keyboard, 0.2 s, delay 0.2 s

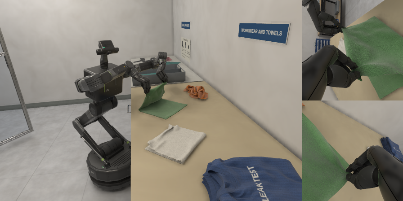R -59 482 1378, 14 99 -6, 91 -15 -39, 0, tips 16 40 124, 22 53 127, 3 49 125, -13 47 122, -28 49 109. L 81 465 1549, 43 84 -33, 65 -3 76, 0, tips 20 -43 123, 23 -58 128, 2 -47 125, -12 -47 122, -28 -49 109. Base. Camera 1458, -2 37 93, 100 6 0

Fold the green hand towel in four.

R> d12 f18 s11 e2 j1 L> d14 f20 s12 i2 q1 j3
